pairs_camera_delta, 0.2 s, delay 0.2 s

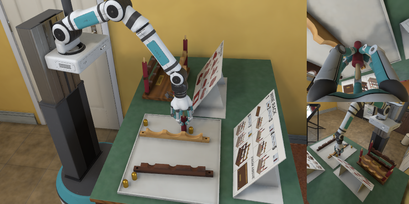R 153 96 1479, 14 86 49, 97 -1 -26, 21, tips 0 -18 146, 17 -6 146, 11 15 147, -11 15 146, -18 -6 146. Base. Camera 1043, -7 -80 -60

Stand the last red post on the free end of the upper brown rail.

position x=-5 y=-49 z=-34 grip=-15 thumb thumb_x=+0 thumb_y=+14 thumb_z=-8 index index_x=-19 index_y=+6 index_z=-12 middle middle_x=-13 middle_y=-16 middle_z=-13 ring ring_x=+11 ring_y=-16 ring_z=-12 little little_x=+19 little_y=+6 little_z=-12 | base forward=+0 left=+0 turn_left=+0.0
